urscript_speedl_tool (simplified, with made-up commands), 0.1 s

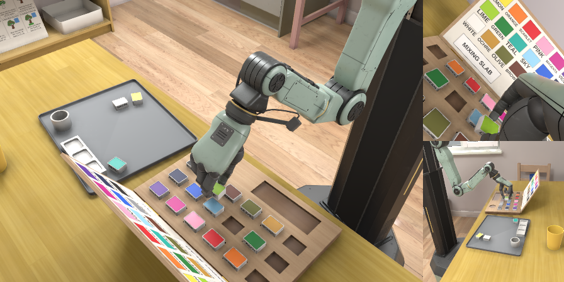R 11 664 568, -11 99 10, -66 0 -75, 13, tips 20 34 149, 21 78 150, 8 53 78, -13 51 69. Base. Camera 1607, 0 68 73, 100 0 0

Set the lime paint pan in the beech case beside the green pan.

speedl(in_tool([0.224, 0.037, -0.029, 0.05, -0.03, 0.16]), a=5)
rq_move(255)
set_thumb([0.000, 0.000, 0.000])
set_index([0.000, 0.000, 0.000])
set_middle([0.000, 0.000, 0.000])
set_ring([0.000, 0.000, 0.000])
set_base([0.000, 0.000, 0.00])
